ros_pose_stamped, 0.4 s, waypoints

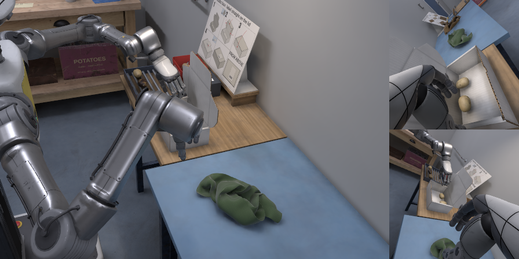R 503 -429 272, 7 12 -99, 51 85 14, 43, tips 14 21 134, 25 81 136, 6 81 135, -11 81 131. L 633 62 126, 21 3 -98, -32 95 -4, 62, tips 12 -12 134, 25 -90 136, 7 -90 135, -12 -91 132. Base. Camera 211 -1155 924, 32 73 -60, 93 -37 4
right_pose: {position: {x: 0.5028, y: -0.4291, z: 0.2722}, orientation: {x: 0.265, y: 0.962, z: 0.068, w: 0.018}}
right_gripper: {position: 0.0433}
right_thumb: {thumb_x: 0.0138, thumb_y: 0.0212, thumb_z: 0.1340}
right_index: {index_x: 0.0246, index_y: 0.0807, index_z: 0.1357}
right_middle: {middle_x: 0.0063, middle_y: 0.0807, middle_z: 0.1354}
right_ring: {ring_x: -0.0112, ring_y: 0.0815, ring_z: 0.1314}
left_pose: {position: {x: 0.6329, y: 0.0616, z: 0.1258}, orientation: {x: -0.164, y: 0.981, z: -0.001, w: 0.105}}
left_gripper: {position: 0.0622}
left_thumb: {thumb_x: 0.0122, thumb_y: -0.0116, thumb_z: 0.1340}
left_index: {index_x: 0.0253, index_y: -0.0900, index_z: 0.1356}
left_middle: {middle_x: 0.0068, middle_y: -0.0899, middle_z: 0.1349}
left_ring: {ring_x: -0.0116, ring_y: -0.0908, ring_z: 0.1315}
base: {forward: 0.0000, left: 0.0000, turn_left: 0.000}

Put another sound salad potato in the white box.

right_pose: {position: {x: 0.5025, y: -0.4285, z: 0.2728}, orientation: {x: 0.267, y: 0.961, z: 0.064, w: 0.020}}
right_gripper: {position: 0.0436}
right_thumb: {thumb_x: 0.0136, thumb_y: 0.0210, thumb_z: 0.1341}
right_index: {index_x: 0.0246, index_y: 0.0808, index_z: 0.1357}
right_middle: {middle_x: 0.0063, middle_y: 0.0809, middle_z: 0.1358}
right_ring: {ring_x: -0.0112, ring_y: 0.0818, ring_z: 0.1313}
left_pose: {position: {x: 0.5995, y: 0.1396, z: 0.1358}, orientation: {x: -0.464, y: 0.883, z: -0.001, w: 0.065}}
left_gripper: {position: 0.0621}
left_thumb: {thumb_x: 0.0118, thumb_y: -0.0112, thumb_z: 0.1340}
left_index: {index_x: 0.0253, index_y: -0.0901, index_z: 0.1356}
left_ring: {ring_x: -0.0116, ring_y: -0.0909, ring_z: 0.1315}
base: {forward: -0.0003, left: 0.0000, turn_left: -0.001}
